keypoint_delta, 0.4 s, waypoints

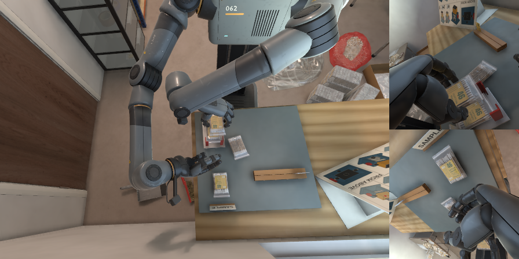R 24 636 129, 92 -1 39, 1 100 1, 26, tips 16 25 123, 25 68 124, 6 68 125, -13 40 67. L 31 670 268, 4 99 -14, -100 3 -5, 48, tips 18 -15 124, 26 -79 125, 6 -79 125, -17 -97 121. Base. Camera 786, -7 94 34, 100 7 0

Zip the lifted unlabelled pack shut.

R500500501499495499499504499t500500500i500500500m500500500r500500500 L490540495515499501485501499t502481497i499510499m500508498r500501499 B500500500
